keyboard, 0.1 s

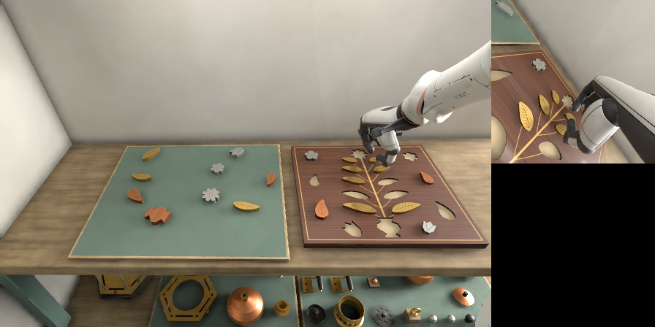R 349 561 677, 17 99 4, -26 1 96, 10, tips 24 44 155, 25 88 157, 9 63 94, -14 59 83, -31 58 75. Base. Camera 605, -2 65 76, 100 4 0

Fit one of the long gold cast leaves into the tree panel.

> a2 r9 s8 x1 middle 0 0 5 ring 0 -1 -1 little 0 0 -2
